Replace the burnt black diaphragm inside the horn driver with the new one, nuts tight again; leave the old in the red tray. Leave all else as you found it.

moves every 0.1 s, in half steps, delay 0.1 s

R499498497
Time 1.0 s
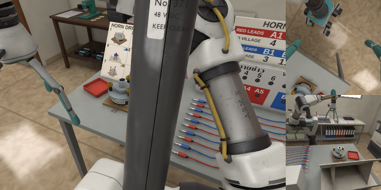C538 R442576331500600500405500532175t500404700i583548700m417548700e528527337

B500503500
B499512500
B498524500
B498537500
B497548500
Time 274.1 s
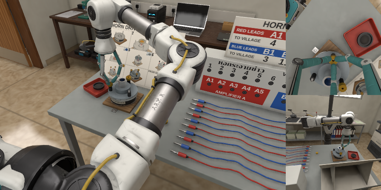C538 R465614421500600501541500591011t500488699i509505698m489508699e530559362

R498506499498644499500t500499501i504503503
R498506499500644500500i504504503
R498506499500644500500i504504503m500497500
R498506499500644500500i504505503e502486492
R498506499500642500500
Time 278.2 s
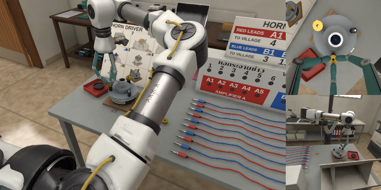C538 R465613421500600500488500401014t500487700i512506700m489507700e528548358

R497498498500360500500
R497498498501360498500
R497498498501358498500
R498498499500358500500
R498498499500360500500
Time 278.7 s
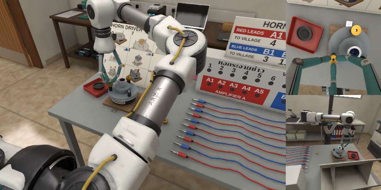C538 R465613421500600500580500440014t500487700i512506700m489507700e529553360

R498498499500360500500e505524508
R497498498500360500500
R497498498500360500500
R498498499500360500500e499518509
R498500499500360500500
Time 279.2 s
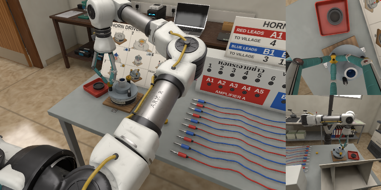C538 R465613421500600500588500548014t500487700i512506700m489507700e530557361

R498498499501358498500
R497498498500358500500
R497498498500360500500
R497500498500368500500
R497506498501406498500e500512504
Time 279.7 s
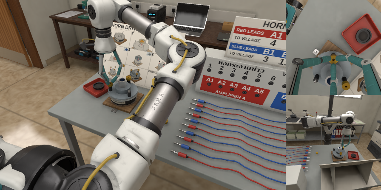C538 R465613421499600500513500599014t500487700i512506700m489507700e530561363

R498512499501458498500
R498510499498530499500
R498508499500588500500
R498506499500626500500
R498506499500640500500i498501499m499499501e503490495
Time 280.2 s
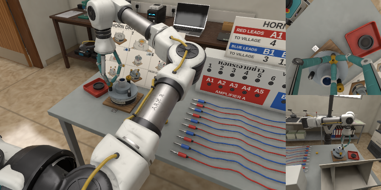C538 R465614421500600501532499595013t500487700i512505700m490507699e530560362

R498506499500642500500
R498506499499644502500t500500499
R497506498499644502500t500501499
R497506498500644500500m498498502e501488494
R497506498500644500500
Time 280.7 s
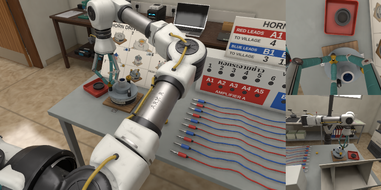C538 R466614421500600500598500520013t500487699i512507699m490507698e530557361

R497506498500642500500i497500499m497498502
R496506500500642500500
R497506501500644500500e500484493
R497506501500644500500i497500500m496499503
R497506501502644501500i497499500m495499503
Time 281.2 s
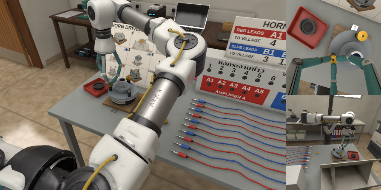C538 R466614421500600500567499426012t500488699i512507699m491506699e529553360

R497506501503644499500
R497508501501644498500m495499502e496478491
R497508501500644500500m495499502
R497508501500644500500
R497508501500642500500m494499502
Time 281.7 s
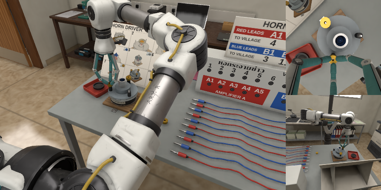C538 R465614421500600500469500405012t500488699i511507700m490506699e528547358

R497508501500642500500i498499499m494500502
R499508502501644498500e494476490
R500506500501644498500i498499499e490472489
R500506500498644499500t500500501m494500503
R500506500498644499500i499498499
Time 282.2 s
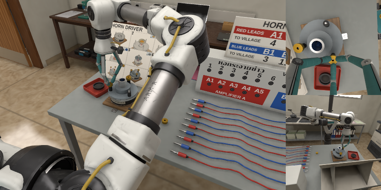C538 R465614421500600501402500479012t500487699i510507699m489506699e526541355

R500508500498644499500
R500508500500636500500i500499500m494500502e487474490
R501508498500596500500i501501501
R501508498500552500500
Rt500500499m494501502
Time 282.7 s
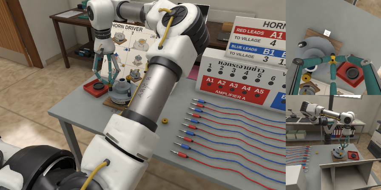C538 R465614421500600501418499557012t500487700i510506699m489506699e524536353

R500508500498506499500i502500500
hold
Ri502501501
R501506498i502501501
R501500498m494500503
R501494498498494499500m494500503
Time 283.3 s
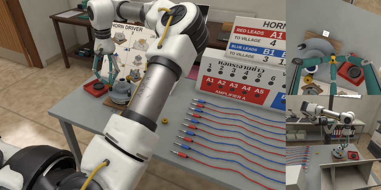C538 R465614421500600501419500559012t500487699i510506699m489507699e524536353

R500492500498456499500
R498494499500410500500
R497496498500376500500i499500500m503500499
R497498498500364500500m505500498
R498498499500362500500m505500498
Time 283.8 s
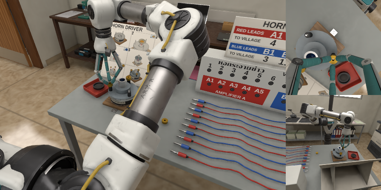C538 R465613421500600500400500500014t500487699i511507700m486506701e526540355

R498498499500360500500e511532513
R497498498500360500500
R497498498501360498500
R497498498501360498500
R498498499501360498500e507524509
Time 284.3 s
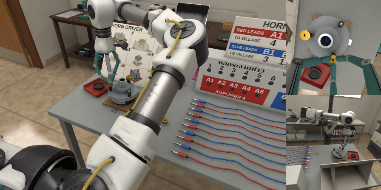C538 R465613421500600500449500414013t500487699i511507700m489507700e528546357

R498498499500358500500
R497498501500358500500
R498500499500360500500
R498500499500360500500
R497498498500360500500
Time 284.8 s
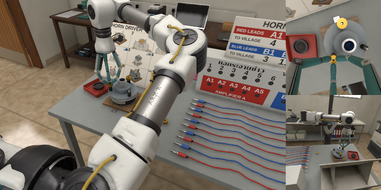C538 R466613421500600500549500413013t500487699i511507700m489507700e529552359

R497498498500360500500e502520508
R497498498501360498500
R498498499501360498500
R497498498500358500500
R498498499500360500500
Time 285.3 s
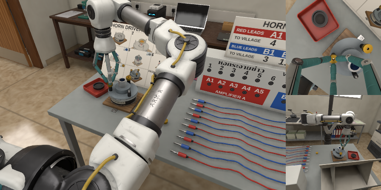C538 R465613421500600500600500499013t500487699i511507700m489507700e529556361

R498500499500360500500
R498498499500360500500e500518507
R497498498500360500500
R497498498500360500500
R497500498501358498500
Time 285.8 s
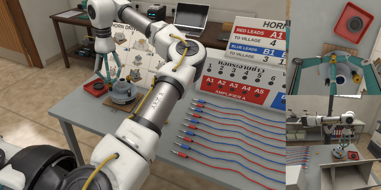C538 R465613421500600500552500586013t500487699i511507700m489507700e530560362

R498498499501358498500
R498498499501358498500
R497498498498368499500e501512503
R497506498498406499500
R497510498500458500500
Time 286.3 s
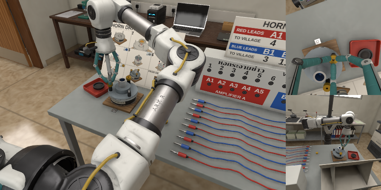C538 R465614421500600500458500591013t500487699i511507700m489507700e530562363

R497510498500530500500
R498508499500588500500
R498508499498626499500
R498506499500640500500
R498506499500644500500
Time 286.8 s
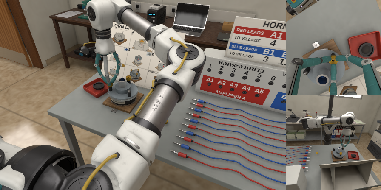C538 R465614421500600500511500599013t500487699i511506699m489507699e530562363

R498506499500644500500e500488496
R498506499500644500500m500498500
R498506499500642500500
R499506497499642502500
R499506497499644502500e500486496
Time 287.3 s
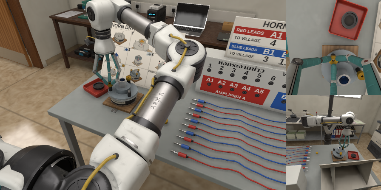C538 R465615421500600501591499541013t500487699i512506699m489507699e530558362

R499504497499644502500t500500501m500497501
R497504498500644500500i498500500m501498500
R497506498500642500500t500501500
R497506498500644500500t500500499
R497506498500644500500m500499500
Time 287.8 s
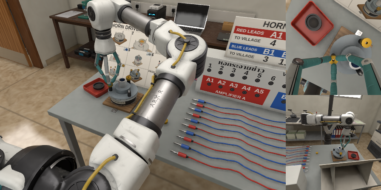C538 R465615421500600501581500441013t500488699i512506699m490507699e530554360

R498506499500644500500e496482495
R497506498500642500500t500500501i499501500m499499500
R498504499500642500500
R497504498500642500500
R498504499499644502500i498502500
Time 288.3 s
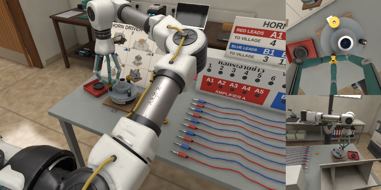C538 R465615421500600500480501402013t500488699i512506699m489507699e529550359

R498506499500644500500t500499500m499499501e495478492
R497506498500644500500
R497506498500644500500i497502501
R498504499500642500500m500499501
R498506499500642500500e493474489
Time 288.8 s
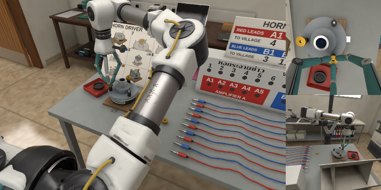C538 R465615421500600500409500459013t500487699i512506700m488506700e527544356

R498506499500642500500
R497506501500644500500
R498506499500636500500
R500506500500598500500i498503500
hold
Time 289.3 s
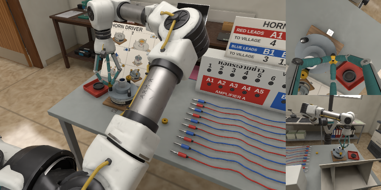C538 R465615421500600500415500553013t500487699i511506700m488506700e525538354

R498506499500518500500
Rm501499499
hold
hold
R500498500i498503500m502500500
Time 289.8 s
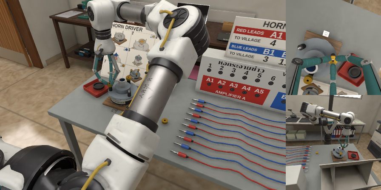C538 R465615421500600501419500559013t500487699i511506699m488506699e525538354

R500492500498494499500
R498490499498456499500i498503500
R497492498500410500500
R497496498500376500500i500499500e512528512
R499498497500364500500i501498500m499500500
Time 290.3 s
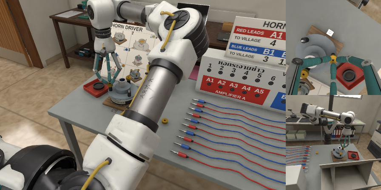C538 R465614421500600500402500521013t500487699i509509700m490506699e526540355

R498498499500360500500i502498500
R497498498500360500500i501498500
R498498499501360498500
R498498499501360498500e507528511
R498498499500360500500
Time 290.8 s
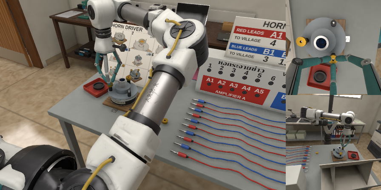C538 R465614421500600500432500426013t500487699i511506700m489506700e528546357

R497498498500360500500
R497500498500360500500
R498500499501360498500e504522509
R498498499500360500500
R497498498500360500500
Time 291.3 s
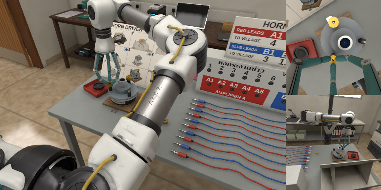C538 R466614421500600500530500404013t500487699i511506700m489506700e529551359

R497498498500358500500
R498500499500358500500
R498498499500360500500
R498498499501360498500e499518509
R497498498500360500500
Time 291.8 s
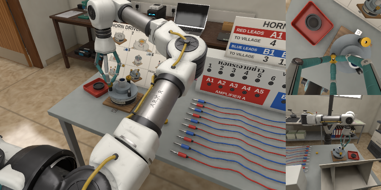C538 R466614421500600500597500478013t500487699i511506700m489506700e530556361

R497498498500358500500
R497498498500360500500
R497498501500360500500
R497498498500360500500e501518505
R497498498500360500500
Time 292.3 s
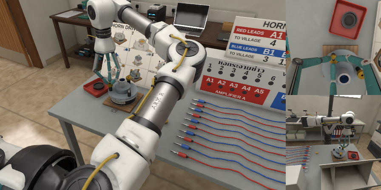C538 R465614421500600500568500573013t500487699i511506700m489506700e530560362

R498498499500360500500
R498498499501360498500
R498498499501358498500
R497500498500366500500e500512504
R497506498500406500500
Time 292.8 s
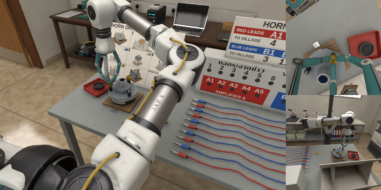C538 R465614421500600500471500596013t500487699i511506700m489506700e530563363

R498512499500458500500
R498510499500530500500
R498506499500586500500
R497506498498622499500
R498506499498636499500i500501500m499500501
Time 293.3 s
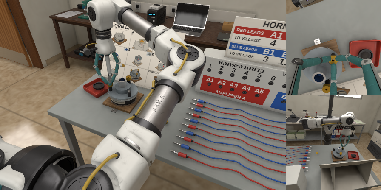C538 R465615421500600501489499599013t500487699i511506700m490507699e530563363

R498506499498640499500
R498506499500640500500m499499502e503490495
R498506499500640500500m498499502
R498506496500640500500
R497506498500640500500i499501500
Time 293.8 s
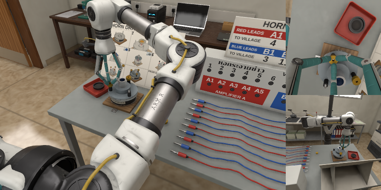C538 R466615421501600500579499561013t500487699i512506700m491507699e530560362

R497506498500640500500m497499502
R497506498500640500500m496499502e502486492
R497506498502640501500
R497506498502640501500i498501499
R497506498502640501500m495498502
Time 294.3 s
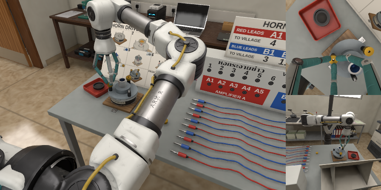C538 R466615421501600500594500465013t500487699i512507700m491508699e529556361

R497506501500640500500m494497503
R496506500500640500500i499499500m492496503
R496506500500640500500i501499500e500484493
R496506500502632501500t500501500i501499501m490495503
R495506501502594501500m489495503
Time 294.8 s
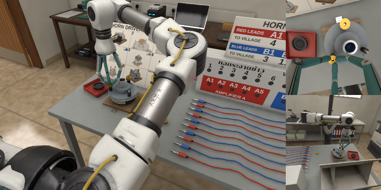C538 R466615421500600500520500402012t500486700i511506699m493508699e529552359

R496506502500550500500t500502500m488495503
R496506502500518500500m488496503
hold
Rm488496504
Rt500499499i502501499m485498503
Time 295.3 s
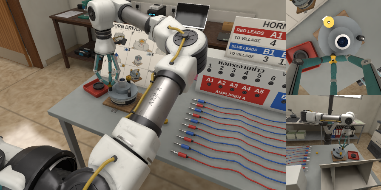C538 R466615421500600500499500400012t500487700i511506700m491506699e529551359

R497500501t500493500i507504500m480502503
R497496501t500489500i509505500m475505503
Rm475506502
Rt500497500m500505499
R497502498m511502498
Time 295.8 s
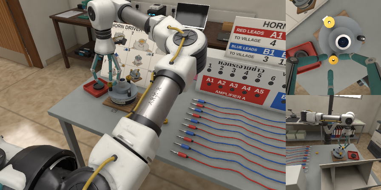C538 R465614421500600500498500400041t500476700i520512700m468511701e529551359

R498510499m512501499
R498518499m506500499
R498518499
R497514498
hold
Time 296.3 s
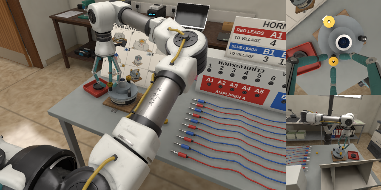C538 R465618421500600500498500400034t500477700i520512700m479512700e529552359

hold
hold
Rt500503500i497498500m503499500
Rt500505500i495497500m505497500
Rt500505500
Rt500505500i495497500m505497500
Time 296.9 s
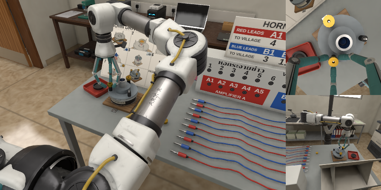C538 R465618421500600500498500400024t500482700i516509700m484509700e530552359

Rt500501500i499499500m501500500
Rt500506498i492496497m507496497
Rt500511496i486492494m513492495
Rt500514495i482489492m517490493
R497496498500502500500i483490493m515491494
R497496498500514500500t500512496i484490494m515491494
R497496498500530500500
R497496498500540500500
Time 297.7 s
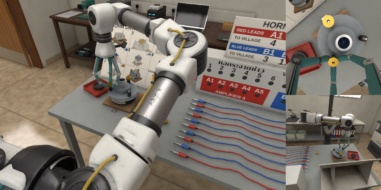C538 R465618421500600500494500400020t500484699i514509699m487508699e529552359

R498496499500544500500
R498496499500544500500m513489495
R499496497500546500500t500513495i481492493m513487494
R499496497501546498500t500515495i478491492m514485493e498490496
R499496497501544498500t500517493i475490490m516483491
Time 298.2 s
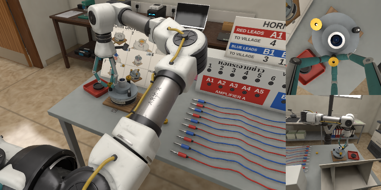C538 R465618421500600500462500408019t500484699i516507699m488510699e529551359

R499496497501534498500t500518494i474490490m518482491
R499496497500526500500m517482491
R499496497500518500500
R499496497500516500500
R499496497500516500500
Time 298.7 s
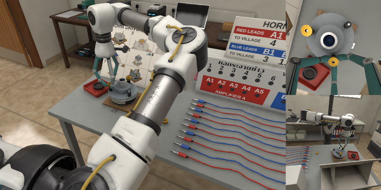C538 R465618421500600500443500418019t500484699i515507699m488509699e529549358

R499496497500516500500i474491490m516481491
R499496497500516500500
R499496497500516500500
R498498499500498500500m516480491
hold
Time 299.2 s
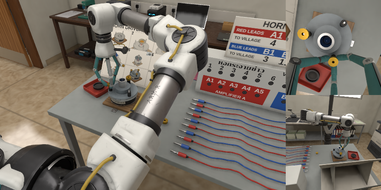C538 R465618421500600500434500425019t500484699i515507699m488509699e529549358

hold
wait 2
Rt500514496i481493493m513486494
Rt500505499i493498498m504495498
Rt500499500i501500500m499500500
Rt500499500i501501500m499500500
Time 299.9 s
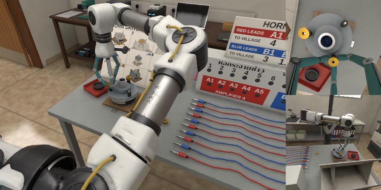C538 R465618421500600500437500422020t500483699i515508699m487509699e529549358

Rt500498500i501501500m499500500
R497498498t500498500i501501500m498500500
Rt500496500i503502500m497501500
Rt500498500m497501500
Rt500498500i502502500m497501500
Rm497501500
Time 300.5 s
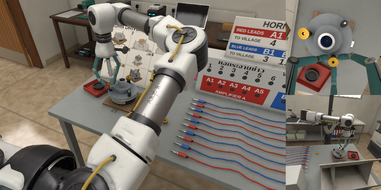C538 R465618421500600500437500422030t500479699i519510699m483511699e529549358

R498494499t500499500i501501500m498500500
R497478498t500499500
R499454497500498500500m499500500
R500424496500484500500
R511406490501468498500
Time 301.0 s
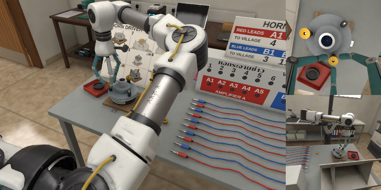C538 R465614421500600500438500422033t500477699i520511700m480512699e528547357

R541416471501446498500
R576444450500430500500
R606474435498420499500
R616492429498418499500e599526426
R615504426498418499500e598532421
